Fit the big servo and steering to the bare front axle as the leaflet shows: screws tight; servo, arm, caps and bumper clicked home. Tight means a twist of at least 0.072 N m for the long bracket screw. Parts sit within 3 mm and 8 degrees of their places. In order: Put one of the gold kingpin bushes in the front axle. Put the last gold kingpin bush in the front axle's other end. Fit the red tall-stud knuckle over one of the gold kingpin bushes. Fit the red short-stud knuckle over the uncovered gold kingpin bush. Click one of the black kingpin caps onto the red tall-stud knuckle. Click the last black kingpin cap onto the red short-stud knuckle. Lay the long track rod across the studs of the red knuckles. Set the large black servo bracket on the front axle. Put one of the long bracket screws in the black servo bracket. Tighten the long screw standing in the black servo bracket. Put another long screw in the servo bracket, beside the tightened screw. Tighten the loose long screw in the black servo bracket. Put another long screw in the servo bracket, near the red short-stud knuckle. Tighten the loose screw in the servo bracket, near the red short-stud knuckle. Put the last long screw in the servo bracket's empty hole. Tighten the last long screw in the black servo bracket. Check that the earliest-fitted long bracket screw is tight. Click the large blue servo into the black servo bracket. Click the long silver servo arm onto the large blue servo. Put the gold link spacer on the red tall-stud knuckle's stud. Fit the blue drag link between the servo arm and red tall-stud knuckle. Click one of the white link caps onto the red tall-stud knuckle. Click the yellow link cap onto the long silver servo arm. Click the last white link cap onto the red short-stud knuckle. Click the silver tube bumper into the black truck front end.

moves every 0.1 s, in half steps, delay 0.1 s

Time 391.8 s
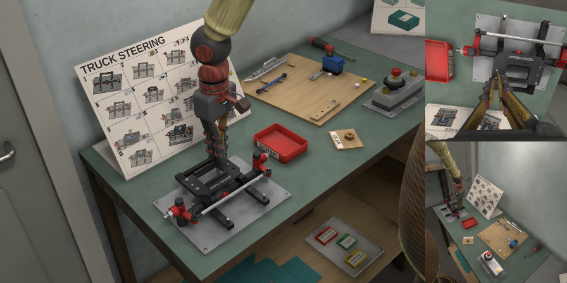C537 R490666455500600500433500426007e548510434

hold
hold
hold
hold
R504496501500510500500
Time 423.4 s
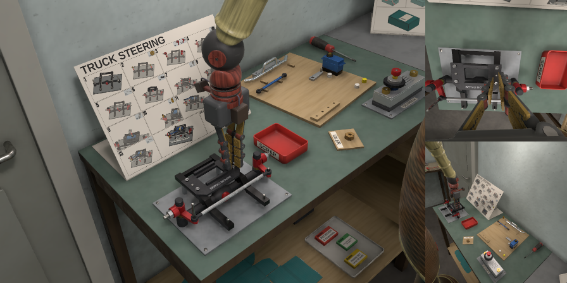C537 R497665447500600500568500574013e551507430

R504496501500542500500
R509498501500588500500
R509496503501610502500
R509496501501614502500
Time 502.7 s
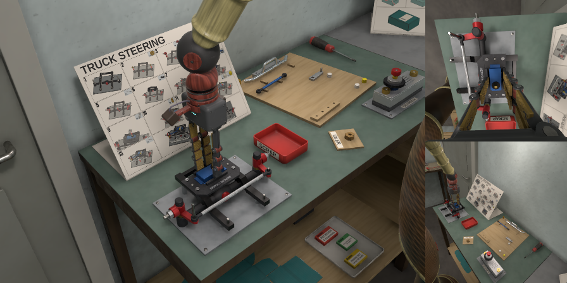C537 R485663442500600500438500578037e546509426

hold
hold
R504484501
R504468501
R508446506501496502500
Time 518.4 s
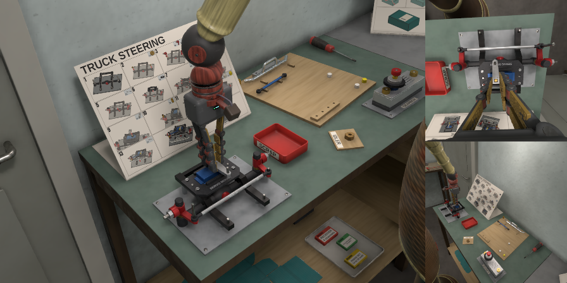C537 R487660444500600500422500438017e548507427

hold
hold
hold
hold
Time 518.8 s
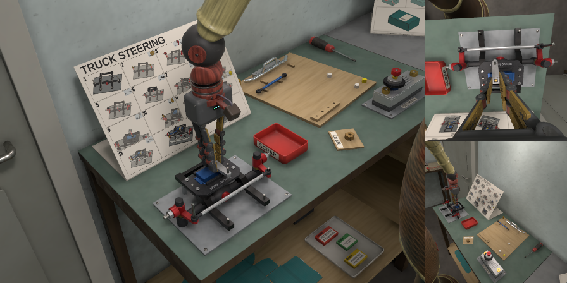C537 R487660444500600500422500438017e548507427

hold
R504502499
R504506499
R504512499
R504516499
R504520499
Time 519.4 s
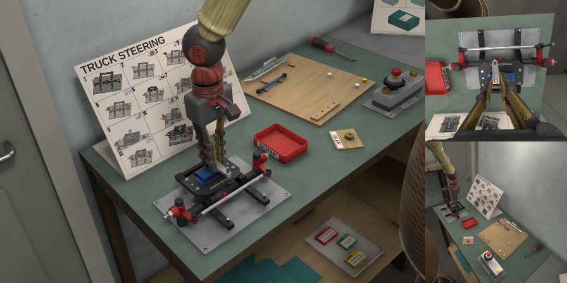C537 R487660444500600500421500438017e548507427

R504524499
R504524499
hold
hold
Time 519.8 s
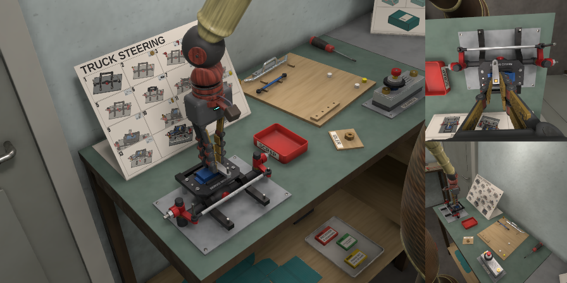C537 R487661444500600500422500438017e547508427

R504512499
R504504499
R504496499
R504490499
hold
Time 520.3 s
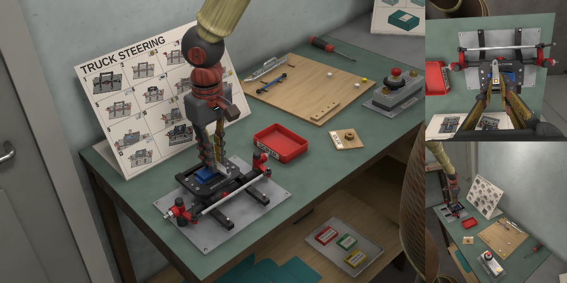C537 R487661444500600500422500438017e548508427

hold
R504492499501500502510
R504494499501500502508
R504494499500500500500
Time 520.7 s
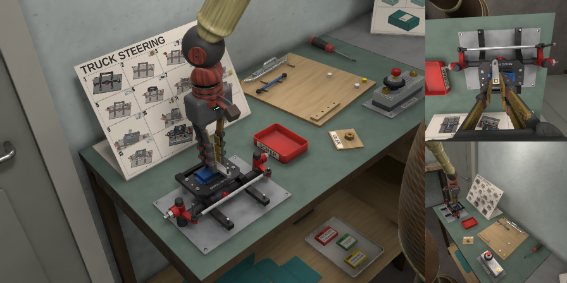C537 R487661444500600500422500438017e548507427

hold
hold
R504498499
hold
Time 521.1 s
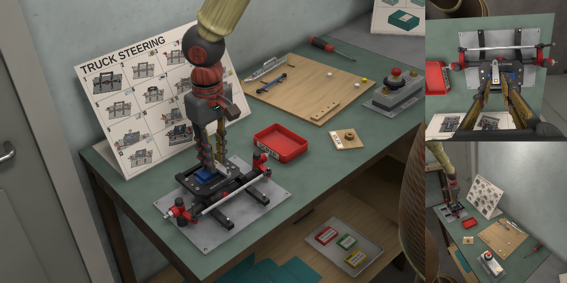C537 R487660444500600500422500438025e548507427

hold
hold
hold
R504484499
R505470503
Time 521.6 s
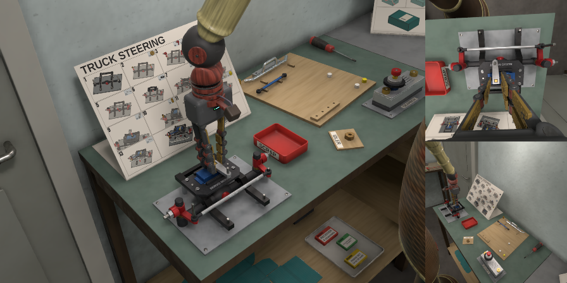C537 R487661444500600500422500438025e548507427

R514450512500504500500
R531440526500508500500
R549442548500512500500
R568460562500516500500
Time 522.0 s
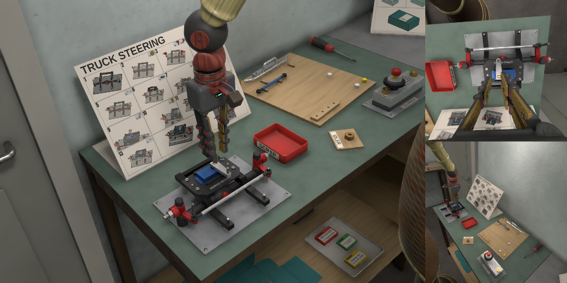C537 R490652447500600500420500440025e554501427

R577478572500520500500
R578490576500522500500
R578496576499522498500
R578498576501522497500
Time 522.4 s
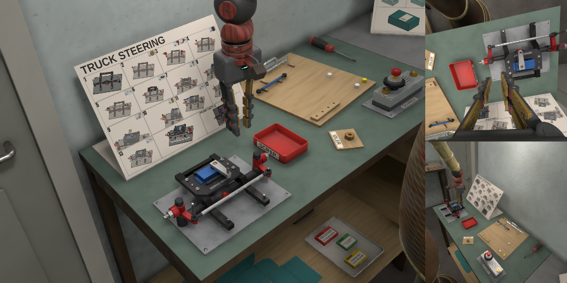C537 R505647462499600500413499452025e564494434

R575496579502522499500
R571496585502520499500
R560498592502520499500
R546498599502520499500
